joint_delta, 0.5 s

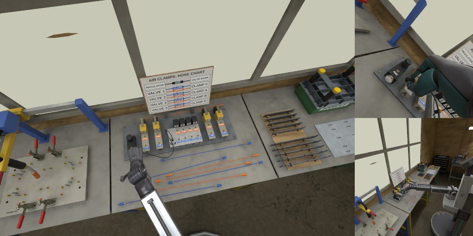R joints -24 94 204 -17 -45 16, 828 309 157, 25 -2 -97, 95 22 24, 0, tips 18 37 122, 16 61 122, 7 33 73, -8 29 66, -17 31 59. Torso joints 633. Base. Camera 493 103 1165, 47 -7 -88, -19 -98 -2

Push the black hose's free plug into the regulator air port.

R476503548424490351501t502511497i501492499m500500498r500500498l500500499 B500500500
